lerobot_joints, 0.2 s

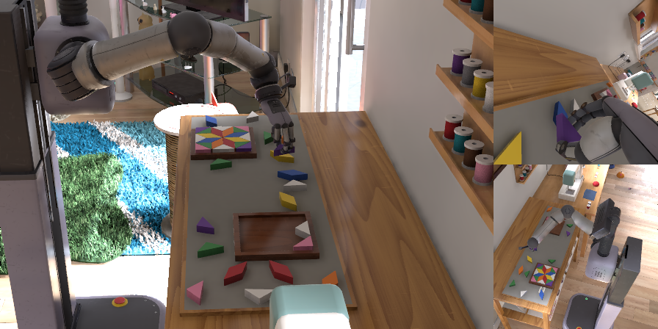R joints 116 17 47 91 -91 -83 136, 535 -108 76, 0 0 -100, 36 -93 0, 25, tips 13 18 104, 20 56 105, 5 55 105, -8 34 53. Torso joints 716. Base. Camera 377 -1762 839, 4 90 -44, 100 -5 -1
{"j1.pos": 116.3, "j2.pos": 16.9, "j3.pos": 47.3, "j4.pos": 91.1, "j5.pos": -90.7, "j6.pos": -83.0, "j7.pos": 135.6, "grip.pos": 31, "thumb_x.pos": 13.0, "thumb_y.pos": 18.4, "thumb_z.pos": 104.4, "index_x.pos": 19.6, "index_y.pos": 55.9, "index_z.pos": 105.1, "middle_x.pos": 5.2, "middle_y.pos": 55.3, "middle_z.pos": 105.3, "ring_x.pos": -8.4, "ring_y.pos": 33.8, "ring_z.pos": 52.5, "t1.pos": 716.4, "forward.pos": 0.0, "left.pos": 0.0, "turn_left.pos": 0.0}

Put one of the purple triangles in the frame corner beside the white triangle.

{"j1.pos": 115.4, "j2.pos": 21.0, "j3.pos": 45.6, "j4.pos": 87.4, "j5.pos": -87.9, "j6.pos": -86.8, "j7.pos": 139.2, "grip.pos": 12, "thumb_x.pos": 13.0, "thumb_y.pos": 22.9, "thumb_z.pos": 103.7, "index_x.pos": 19.3, "index_y.pos": 54.0, "index_z.pos": 104.6, "middle_x.pos": 5.2, "middle_y.pos": 52.5, "middle_z.pos": 104.1, "ring_x.pos": -8.4, "ring_y.pos": 33.8, "ring_z.pos": 53.3, "t1.pos": 715.8, "forward.pos": -0.2, "left.pos": 0.0, "turn_left.pos": 0.0}
